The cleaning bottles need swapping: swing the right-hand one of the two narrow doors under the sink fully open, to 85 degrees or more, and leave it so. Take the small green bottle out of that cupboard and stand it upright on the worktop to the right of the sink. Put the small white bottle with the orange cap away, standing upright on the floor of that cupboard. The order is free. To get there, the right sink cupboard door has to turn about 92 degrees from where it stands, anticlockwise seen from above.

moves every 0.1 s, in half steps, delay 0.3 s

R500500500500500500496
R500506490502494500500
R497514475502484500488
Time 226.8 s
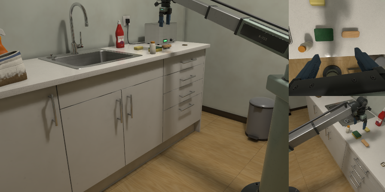C520 R538531715497599514556490582094e555482690

R496524454504470501500
R494534435508458502480
R494540419510448502500
R494542417510446500475
R492544414512444501500
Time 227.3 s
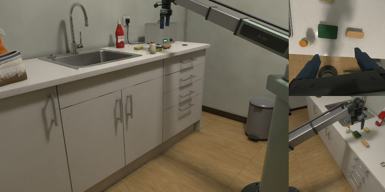C520 R537536706493598516538487592091e557488680

R492544414514446501487
R493544412515446499500
R492546414516446500496
R492544418516446500500
R491544414519446498497
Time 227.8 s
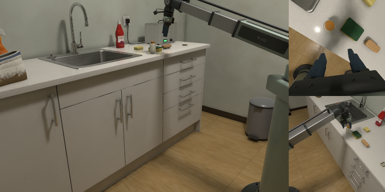C520 R535548683483596522488476596060e562500654

R490544418519448498500
R490548418521448497500
R488550417521448497500
R485548421523450497500
R482548424526450495500
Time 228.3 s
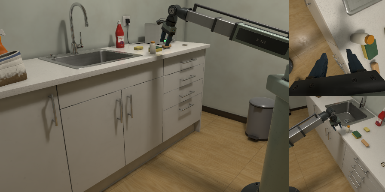C520 R532560660473592528443461572053e567514629

R480552426526450494500
R476552431526452494500
R472556434526452494500
R467560437528452492500
R463564438528452492500
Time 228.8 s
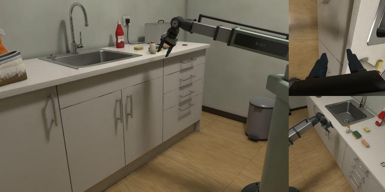C520 R527574640462586535417452528053e570529608

R460568442531452490500
R455572445531454490500
R450580450533456489500
R447588453533456489500
R444596457535456491500
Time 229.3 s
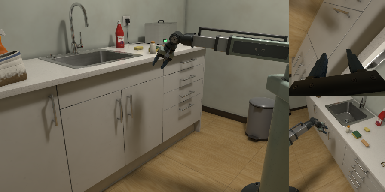C520 R516592624453579539412459476053e566548592

R441600462535458491500
R438606468533462491500
R438608474533466491500
R441610481528472492500
R445606488524478493500
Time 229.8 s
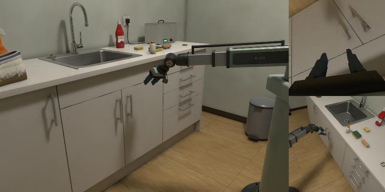C520 R501618613444571543427482434053e557574581

R459586499515484495500
R472564504507492497500
R485538505502498498500
R494514501
R500504500
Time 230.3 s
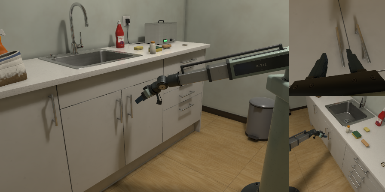C520 R488643611439565546440500420053e546599578

hold
hold
R490508506
R474522515500498500485
R457536525
R446544531500500500460
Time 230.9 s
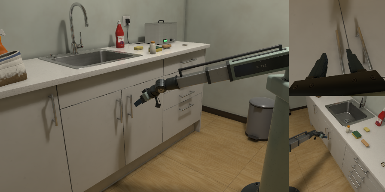C520 R487645611439565546440500420053e544601579

R448542529500500502460
R460534524500500502460
R476522515500500500466
hold
hold
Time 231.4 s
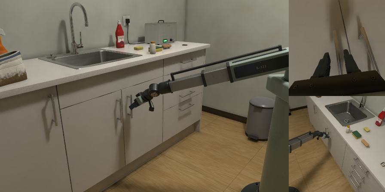C520 R475655618439565545441500420030e532611586

R502502502
R512502494500498500500
R526502485500492500500
R545502471500486500500
R564502459500480498500
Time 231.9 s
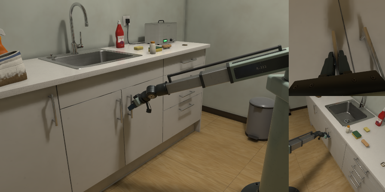C520 R473657619438565545441500419015e532612586

R589502448500474498500
R602502447500472498500
R605502454500472498500
R603502461500472498500
R601502469500474498500
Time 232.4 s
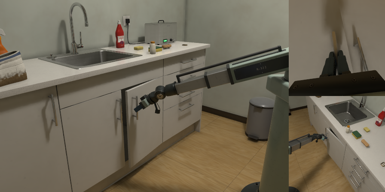C520 R488657609431564533457500410012e554611582

R597502477500474498500
R599502481500474498500
R601502488500474498500
R608502491500472498500
R615502499500472498500
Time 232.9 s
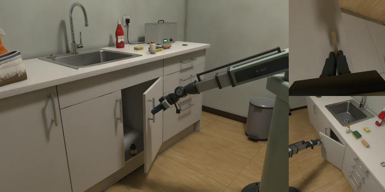C520 R515657599424564513484500401012e582610584

R618502506501472496500
R622502515500470498500
R616502522500470498500
R614502530500468498500
R613502535500468498500
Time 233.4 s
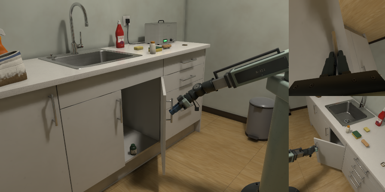C520 R544657598424564491512500401012e609608593

R613502544500470498500
R606502550500472498500
R602502558500470498500
R599502563500468498500
R590502567500470498500
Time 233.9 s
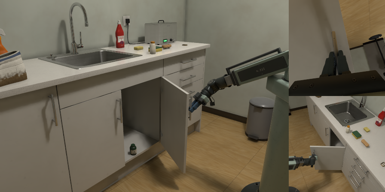C520 R575657606430564468542500409012e631608611

R585502570500472498500
R570502565500476498500
R557502556502480498526
R538502539502486498500
R525502526500490498500
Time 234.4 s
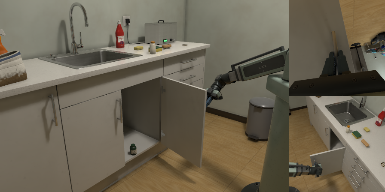C520 R600657624443564449566500425012e644609635

R512502511
hold
hold
hold
hold
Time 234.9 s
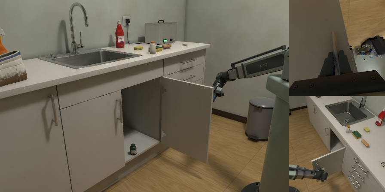C520 R607657632449565444574500432026e646609643

hold
R511484513
R523464526500502500509
R536440541502508500500
R540422550502514500526
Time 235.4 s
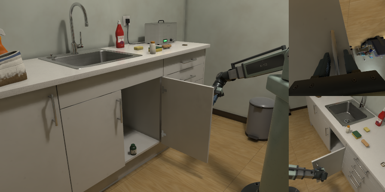C520 R608656633449565444574500432038e647608644

R531406554500528498500
R511396552501540496523
R478394542503548497500
R449394534502554498509
R429396525500554500500
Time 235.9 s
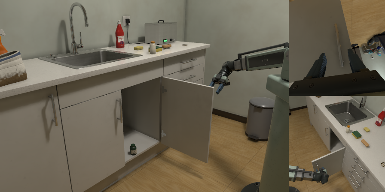C520 R616634646440567456559500419068e658589648

R418400521500552500500
R410404517500552500500
R409408513500550502500
R405408512500550502500
R408414510502550502503
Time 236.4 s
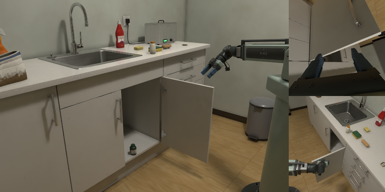C520 R598607653428569489515500401077e650565636

R402412507501552504500
R402416507501550504500
R401420504502550502500
R399422504502552502500
R399428504501554504500
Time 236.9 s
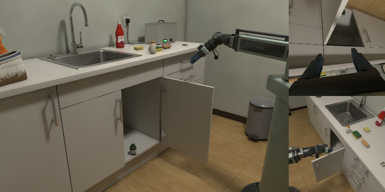C520 R573583655431568523469500405080e628546622

R398436508501554504500
R394440515501556504500
R398450526502554502500
R399458541503552503500
R399466557503548503500
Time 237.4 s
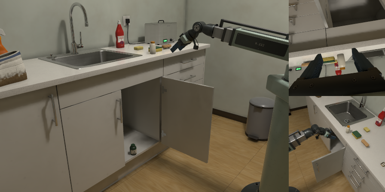C520 R546564658449567555427500432080e594531611

R414480571502538502500
R430490577502530500500
R448500566502518500500
R470506551502508500500
R490504526
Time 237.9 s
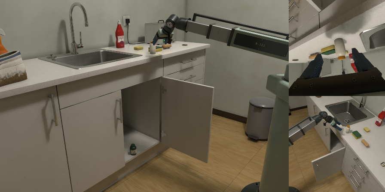C520 R521557674474565572406500466080e557524620

R496502507500500500500
hold
hold
R497518516
R489536530500500500492
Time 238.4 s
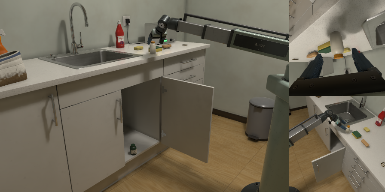C520 R517557680477564573405500469080e551525625

R484552544
R483556547500500500460
R485552542500500500460
R490536528500500500460
R495520515500500500460
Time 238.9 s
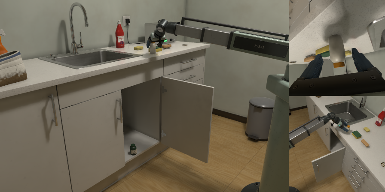C520 R514568689477564573405500469080e548534633

R499506506500500500467
hold
hold
hold
hold
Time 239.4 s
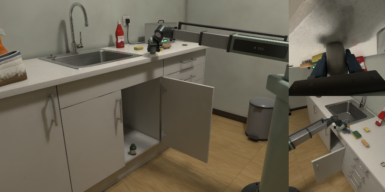C520 R513573693477564573405500470047e547538637

hold
R501480496
R505456489500498500500
R516438467500496500500
R528434441500492500500
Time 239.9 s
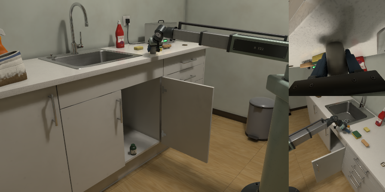C520 R513571693477564573405500469046e547537637

R538448410500488500500
R544480395500486500500
R542516393500486500500
R540546396500486500500
R531576408500488500500
